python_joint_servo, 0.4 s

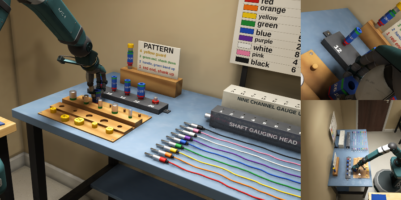R joints -8 31 103 8 -1, 657 103 42, 2 -1 -100, 99 17 2, 27, tips 15 26 124, 24 68 125, 7 67 125. Torso joints 567. Base. Camera -227 -685 505, 79 49 -38, 55 -84 5
arm.servo_j([-0.147, 0.544, 1.792, 0.144, -0.023])
arm.gripper.move(0.027)
arm.move_thumb(0.015, 0.026, 0.124)
arm.move_index(0.024, 0.068, 0.125)
arm.move_middle(0.007, 0.067, 0.125)
torso.move(0.567)
base.move(0.000, 0.000, 0.000)

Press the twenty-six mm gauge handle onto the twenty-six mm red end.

arm.servo_j([-0.145, 0.509, 1.783, 0.189, -0.018])
arm.gripper.move(0.010)
arm.move_thumb(0.016, 0.041, 0.121)
arm.move_index(0.023, 0.058, 0.123)
arm.move_middle(0.006, 0.059, 0.123)
